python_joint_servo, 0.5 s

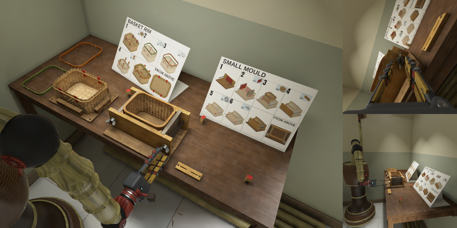R joints 38 59 38 70 -72 -86 -103, 691 -185 56, 84 55 1, 23 -35 -91, 34. Torso joints 288. Base. Camera 465 -627 869, 34 57 -75, 89 -45 6
arm.servo_j([0.665, 1.026, 0.670, 1.220, -1.251, -1.506, -1.794])
arm.gripper.move(0.034)
torso.move(0.288)
base.move(0.000, 0.000, 0.000)

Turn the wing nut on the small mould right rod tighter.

arm.servo_j([0.624, 1.037, 0.656, 1.202, -1.213, -1.489, -1.751])
arm.gripper.move(0.000)
